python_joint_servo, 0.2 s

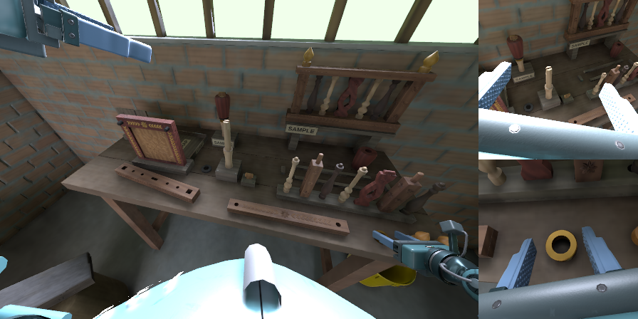R joints -31 24 33 121 -128 56 -21, 361 -429 36, 74 6 -67, 8 -100 0, 58. L joints 77 61 -15 130 -90 88 23, 386 210 511, 77 -49 -41, -59 -80 -14, 110. Torso joints 384. Base. Camera 112 8 538, 74 7 -67, 9 -100 0
right.servo_j([-0.548, 0.424, 0.577, 2.118, -2.238, 0.971, -0.360])
right.gripper.move(0.058)
left.servo_j([1.338, 1.071, -0.258, 2.273, -1.569, 1.528, 0.409])
left.gripper.move(0.110)
torso.move(0.384)
base.move(0.000, 0.000, 0.000)

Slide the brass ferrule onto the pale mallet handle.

right.servo_j([-0.535, 0.417, 0.554, 2.082, -2.247, 0.945, -0.379])
